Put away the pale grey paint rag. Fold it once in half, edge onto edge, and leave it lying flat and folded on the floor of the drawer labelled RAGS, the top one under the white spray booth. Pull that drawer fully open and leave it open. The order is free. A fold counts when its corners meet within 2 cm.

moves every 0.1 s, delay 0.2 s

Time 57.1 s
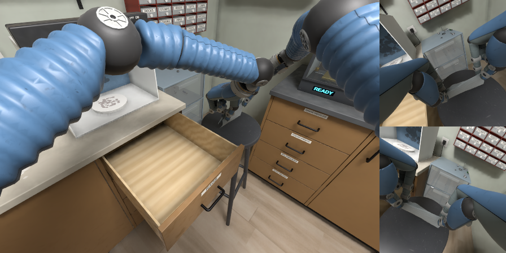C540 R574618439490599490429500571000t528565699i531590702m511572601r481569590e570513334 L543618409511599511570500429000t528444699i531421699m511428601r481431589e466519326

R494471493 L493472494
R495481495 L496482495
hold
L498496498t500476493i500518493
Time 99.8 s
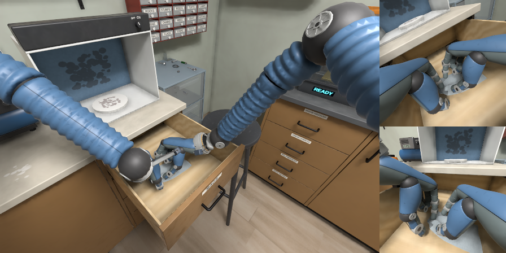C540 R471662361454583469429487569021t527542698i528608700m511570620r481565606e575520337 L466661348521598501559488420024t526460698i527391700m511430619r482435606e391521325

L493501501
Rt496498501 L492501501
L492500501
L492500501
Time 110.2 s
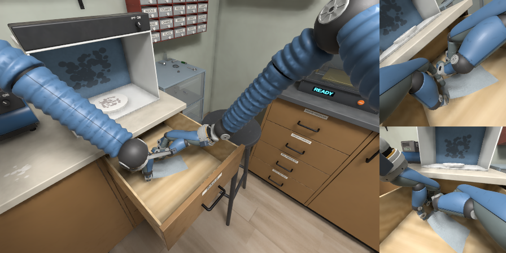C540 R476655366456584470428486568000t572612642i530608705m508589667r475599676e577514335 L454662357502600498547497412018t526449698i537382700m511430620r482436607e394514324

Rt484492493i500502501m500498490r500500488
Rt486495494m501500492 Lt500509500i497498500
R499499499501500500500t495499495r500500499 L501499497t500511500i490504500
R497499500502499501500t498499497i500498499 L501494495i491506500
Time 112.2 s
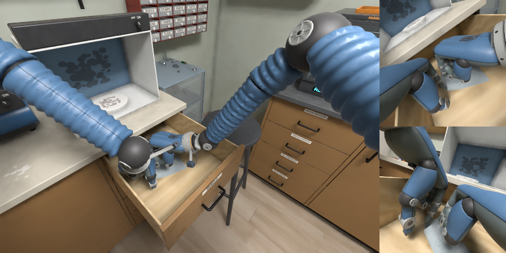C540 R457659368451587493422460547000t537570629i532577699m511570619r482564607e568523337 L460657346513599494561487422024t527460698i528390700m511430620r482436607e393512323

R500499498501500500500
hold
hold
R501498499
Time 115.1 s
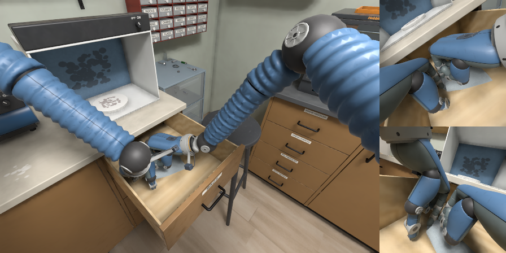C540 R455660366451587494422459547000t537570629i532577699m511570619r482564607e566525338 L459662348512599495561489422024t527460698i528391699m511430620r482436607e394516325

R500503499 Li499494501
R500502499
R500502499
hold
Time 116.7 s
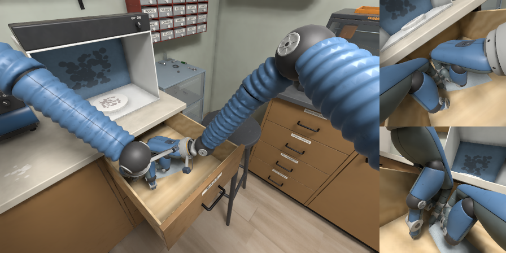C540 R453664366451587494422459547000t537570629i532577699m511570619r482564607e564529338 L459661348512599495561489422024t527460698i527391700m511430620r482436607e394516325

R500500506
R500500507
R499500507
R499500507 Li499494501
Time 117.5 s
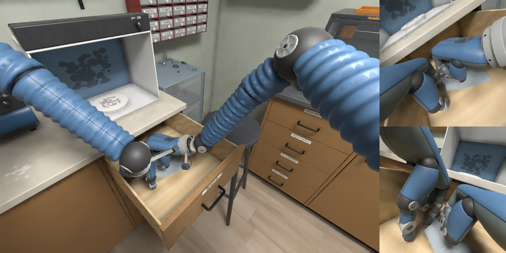C540 R452664370451587493422459547000t537570629i532576698m511570619r482564607e564530338 L459662348512599495561489422025t527460698i527389699m511430620r482436607e394516325

R499499505 Li499496502
Ri499502501
Li499496501
hold
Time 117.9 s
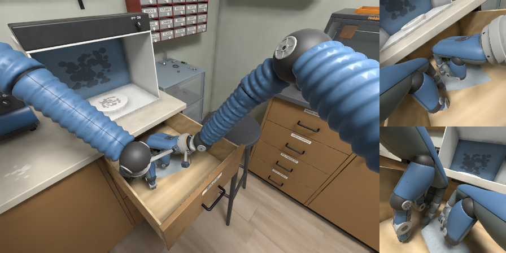C540 R452664372451587493422459547000t537570629i532577698m511570619r482564607e563530338 L459661348512599496561489422024t527460698i527389700m511430620r482436607e394516325

hold
hold
R502495500 L503503497i499496501
R504491501 L506503496
R509488502499498500500 L510503495
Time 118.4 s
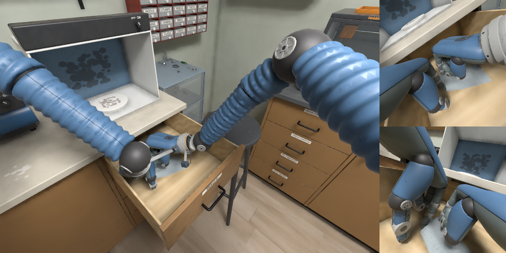C540 R452664373451587494422459547000t537571629i532577699m511570619r482564607e563530338 L459661348512599496561489422024t527460698i527390700m511430620r482436607e394516325

R514488501499496499500i500499500 L514504495
R519491501499495499500 L518504494i500500499
R520493500499494499500 L521504493
R519496499498494499500 L521504492i500502499
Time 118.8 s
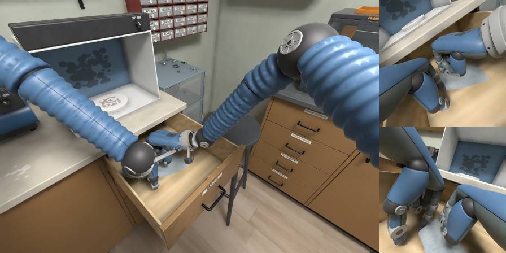C540 R455661373452587492420460545000t537571629i531578699m511570619r482564607e565528338 L462661348512599496562490422026t527460698i527386701m511430620r482436607e397516326

R516496499498495499500 L520503492i500502500
R513497499499496499500 L516503493i500502500
R510497499499497499500 L513502494i500503500
L508495496
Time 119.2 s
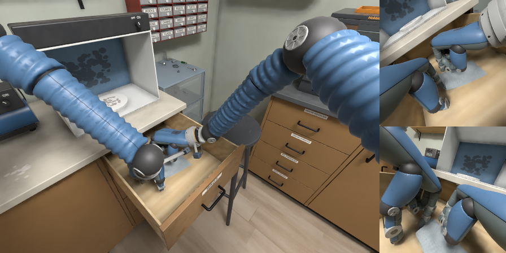C540 R461660373453588487417462541000t537570629i532577699m511570619r482564607e567525338 L468661346512599496562490422025t527460698i527388700m511430620r482436607e403516328

L504487497i500503500
L498479501502501501500e495489495
L491477505507500505500i500501500
L485483509512500509500
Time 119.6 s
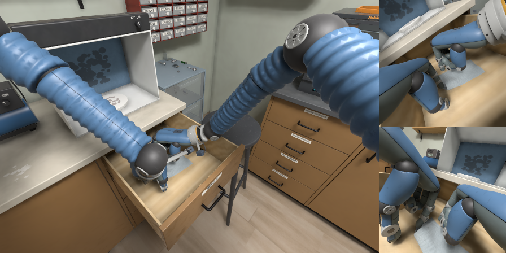C540 R463660373454588486416463539000t537570629i532577699m511570619r482564607e567524337 L470659345512599495561488422024t527460698i527390700m511430620r482436607e405516328

R501499498 L482491513515499511500
L481497513515499511500
L482499513515499511500
L485499511513499510500
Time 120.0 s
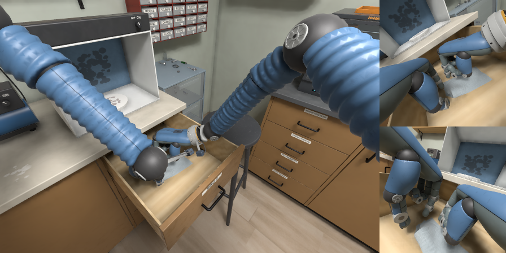C540 R463660373455588486416463539000t537570629i532577699m511570619r482564607e567524337 L464654349503600509562505422024t527460698i527391700m511430620r482436607e409512328

L488499509512499509500
L491499507509499507500
L493499504507499505500
L496499502
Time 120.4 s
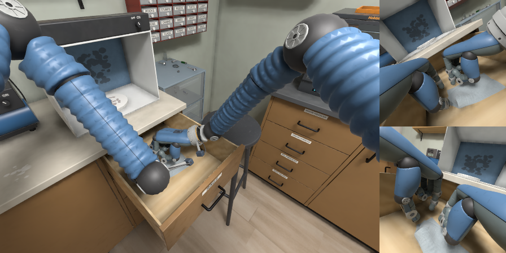C540 R463660373455588486416463539000t537570629i532577699m511570619r482564607e567524337 L458654354492597524561524424024t527460698i527391700m511430620r482436607e419515330

hold
hold
hold
Li500499500
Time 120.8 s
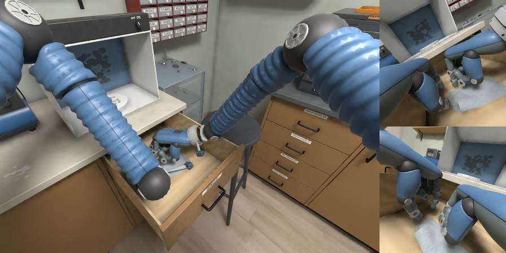C540 R463660373455588486416463539000t537570629i532577699m511570619r482564607e567524337 L456654356489595528561529426024t527460698i527391700m511430620r482436607e422517332

Lt524490500i500482501m499499504r500500502
Lt563462488i501442495m497481551r500501524
Lt579431464i508407475m494412580r495459574
Lt556411439i511412461m495343543r489377572
Lt503409429i514444463m500350487r489345524
R497502493500499500500 Lt488436446i512476478m503416461r494385477
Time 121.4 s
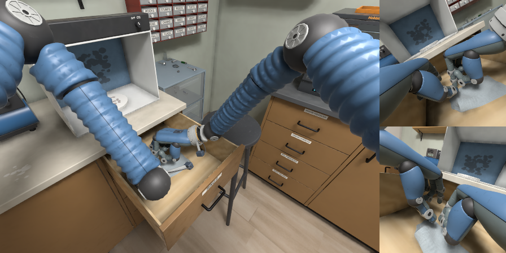C540 R463660373454588486416463539000t537570629i532577699m511570619r482564607e567524337 L456654356489595528561529426030t590425687i529330695m508407677r481434642e423517332

Rt502500500 Lt491462463i508495495m503483486
Rt502498501i501493498 Lt486481484i498517517m500514511r500486487
Rt502496502i501492498 L502481514506496496500t485505497i486566542m498573534r501531520
Ri502491497 Lt473527503i485612542m500640504r505606525
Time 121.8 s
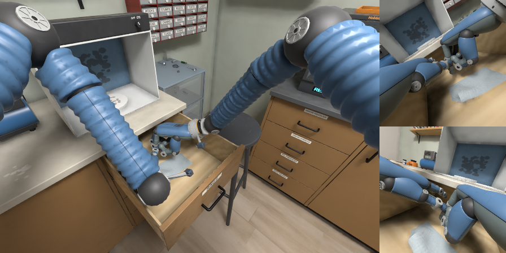C540 R464654377454587483416464540000t536574627i530585701m511570619r482564607e565521336 L456659351486596523557527422063t606356639i546275658m508260667r470278664e425519332

Rt502495503i502491497 Lt457547495i493620519m503643443r510650474
Rt501495503i501492498 Lt446556484i500578500m504586428r510615420
Rt500498501i501493498 Lt461542482i501531495
Rt499501499i499500500 Lt478523489i500507498m501504488
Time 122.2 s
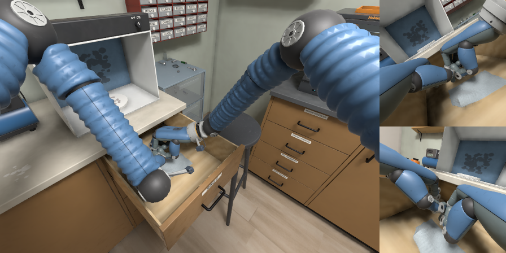C540 R463659373456588482415465539000t538571628i532578698m511570619r482564607e564523337 L457655355486596526557529423000t578386647i530385705m508406673r476387683e424517332

Ri500502501 Lt494504494m501501491r501500492
Lt497502497i501507498m500500492r500500498
R500499496500500501500 L503500497500500499500i501507498
R499499493499500501500 L506501495500500498500
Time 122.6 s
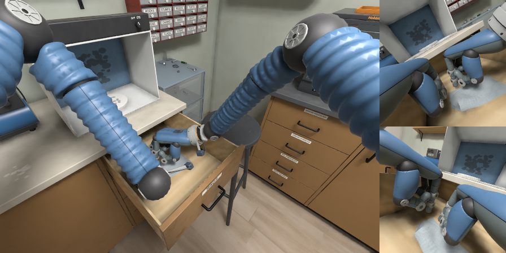C540 R463660373455588486416463539000t537569629i532576698m511570619r482564607e567524337 L456654355488595528560529425000t539427630i531417700m511430625r482436608e423517332

R499500489498499502500 L509503491499501496500t499501500i500501500
R499500486498499502500i500499500 L511504490499501496500i500502499
R499501484497499503500 L511506489499501496500i500502500
R499501483497499503500i499500500 L511507489499501496500
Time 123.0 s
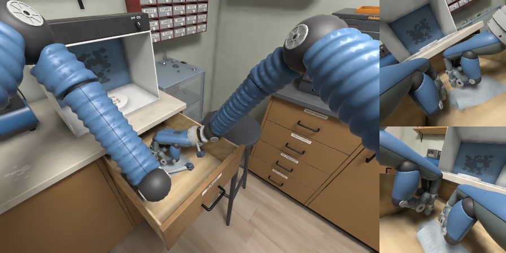C540 R463660371454587485416462539000t537570629i532577698m511570619r482564607e567524337 L458655354490596527561527425000t537429628i532424698m510430620r481436607e423518332

R499500485497499503500 L509508491499501497500i500501500
R499500487498499502500 L507507493i500499500e496511503
R499500489498499502500i500499500 L505506495e497511503
R499500491 L503505496500500499500i500499500e498509502
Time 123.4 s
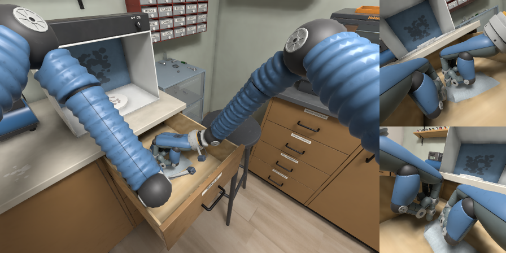C540 R462661366451585481417461539000t537570629i532578699m511570619r482564607e568526338 L462658351495596526561524424000t537430629i532424698m510430620r481436607e423521333

L502503498
Li500502500
Ri500499500
Li500501500
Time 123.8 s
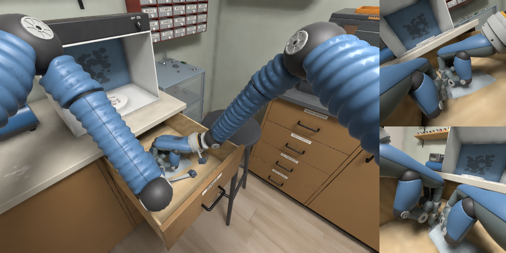C540 R462661363450584479417460539000t537570629i532577698m511570619r482564607e569527338 L463660350496596526561523424000t537429629i532423698m510430620r481436607e423524333

Ri500499500 Li500499500
Ri500501500 L500499499
Ri500501500 L499503499
Ri500501500 L498507499i500499500
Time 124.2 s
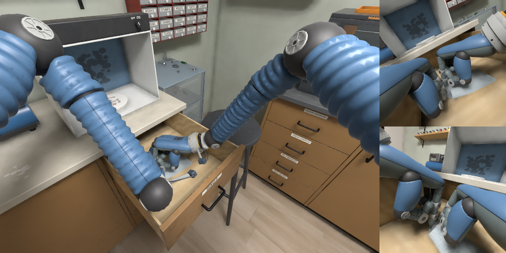C540 R462661363450584479417460539000t537570629i532577698m511570619r482564607e568527338 L463660350497596526561523424000t537430629i532423698m510430620r481436607e423524333

Ri500499500 L499509499
Ri500498500 L500507499
Ri500499500 L501505499
L500503499
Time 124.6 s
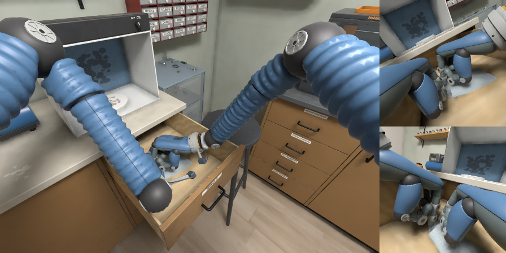C540 R462661363450584479417460539000t537570629i532577698m511570619r482564607e568527338 L463663350497596526561523424000t537431629i532424698m510430620r481436607e424526334

L500503499i499498501
R501499499 L500504499
L500503499
hold
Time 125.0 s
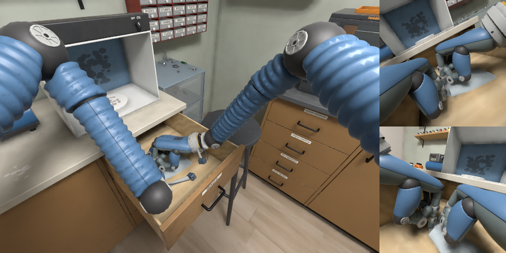C540 R462661363450584479417460539000t537570629i532578699m511570619r482564607e568527338 L463664350497596527561523424000t537431629i532424698m510430620r481436607e424527334

hold
R500499499
R502502497
R503506496
R503506496
R502504498
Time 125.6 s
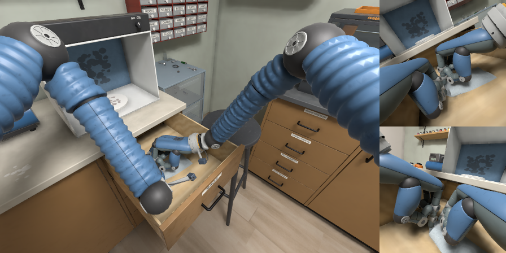C540 R462662363450584479417460539000t537570629i532578699m511570619r482564607e568528338 L463664350497596527561523424000t537430629i532423698m510430620r481436607e424527334

R501502499
R500502499
R500502499
R500502499
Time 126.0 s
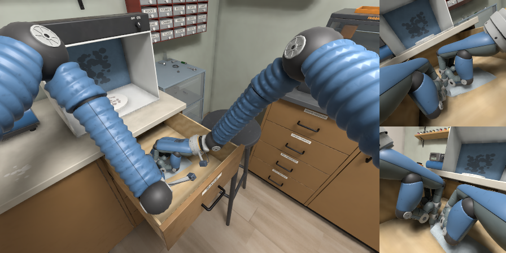C540 R463664362450584479417460539000t537570629i532578699m511570619r482564607e569530339 L463664350497596527561523424000t537430629i532423698m510430620r481436607e424527334

R501502499
R500502499
R500502500
R499502501
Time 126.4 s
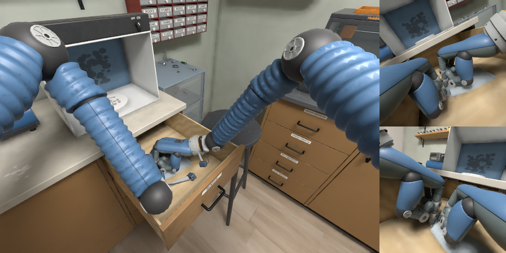C540 R463664362450584479417460539000t537570629i532577699m511570619r482564607e568530339 L463664350497596527561523424000t537430629i532423698m510430620r481436607e424527334

R499501503
R498501504
R498501505
R498501505i500501500
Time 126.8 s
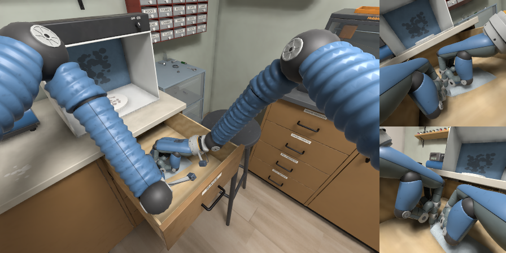C540 R462664363450584479417460539000t537570629i532576698m511570619r482564607e568531339 L463664350497596527561523424000t537430629i532423698m510430620r481436607e424527334

R498501505
R499501504i500502501
R499501502i499503501
R500501501
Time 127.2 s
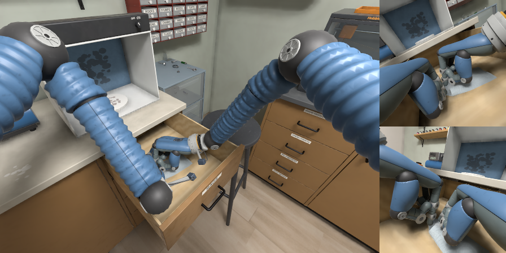C540 R461664365450584479417460539000t537569629i532575698m511570619r482564607e567531339 L463664350497596527561523424000t537430629i532423698m510430620r481436607e424527334

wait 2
R503497501i499503501 L500499498
R505492502 L500495498
R509486503i499503501 L500491499
R512481502501500498500 L499488499i500499500
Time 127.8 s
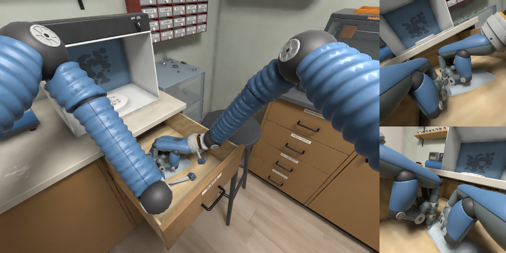C540 R462664365450584479417460539000t537570629i532577699m511570619r482564607e567531339 L463664350497596527561523424000t537430629i532423699m510430620r481436607e424527334

R517481498502499495500i500498500 L499490500i500499500
R520485495503498492500 L498494501500499501500i500501500
R520491493504497490500 L496497503i500499500
R518494492504497490500 L494498504500498502500i500499500
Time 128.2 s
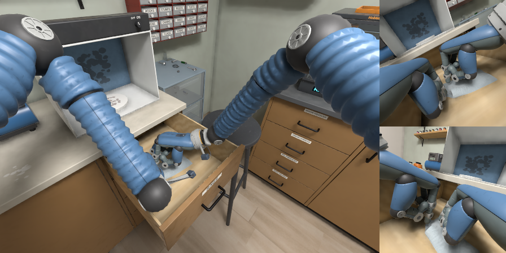C540 R466659365453586480416462538000t537570629i531578699m511570619r482564607e569524337 L462661350497596526561523424000t537430629i532423698m510430620r481436607e423524333

R516496492504497490500 L492498505501498503500
R514497490503497491500 L492498506501497503500i500501500
R512498489502498493500 L493498505i500502500
R510499487501498495500 L494497505500498502500i500501500
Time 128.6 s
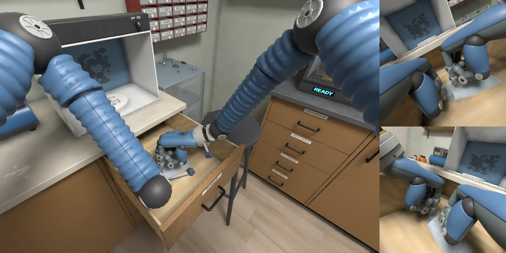C540 R473657363464592484411471534000t537570629i532577699m511570619r482564607e567514335 L460660352494596526562524425000t537429629i532422698m510430620r481436607e423523333

R507500487e502498499 L495498504500498502500
R505500489e504502501 L496498503
R503500493500500500500e503505502
L499498500501500501500
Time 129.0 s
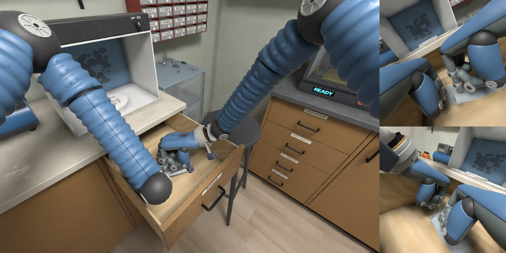C540 R477658360469594485409475532000t537570629i532577699m511570619r482564607e566509333 L458660354491596526563526427000t537430629i532422699m510430620r481436607e423522333

hold
hold
hold
R501501498 L500501500
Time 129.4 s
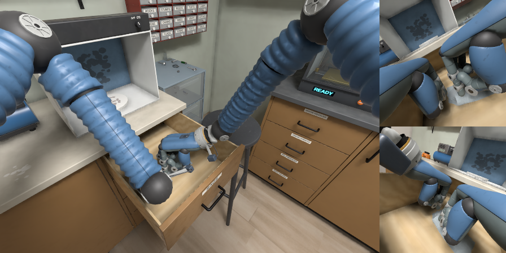C540 R477658359469594485409475532000t537570629i532577699m511570619r482564607e568509333 L457660354490596527563527428000t537430629i532423699m510430620r481436607e423523333

R501506497 L499503501
R501511497 L498506502
R501513498 L499506501
R501511499 L500505500
R501507499 L501503499
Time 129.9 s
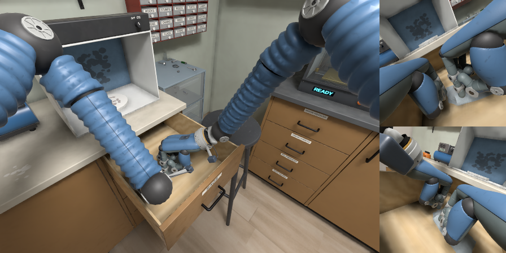C540 R477660358469594485409475532000t537570629i532577699m511570619r482564607e567510334 L457661354490596527563527427000t537430629i532423699m510430620r481436607e423524333

R500504498 L500502499
R500503498 L500502499
R500503498 L500502499
R500503499i500499500 L501502499
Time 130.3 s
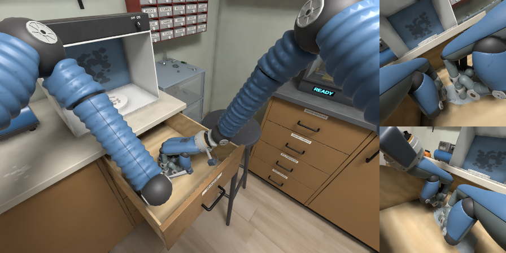C540 R478663358469594485409475532000t537570629i532577699m511570619r482564607e567513334 L457663355490596527563527427000t537430629i532423699m510430620r481436607e424525334

L500502499
hold
hold
L500501499
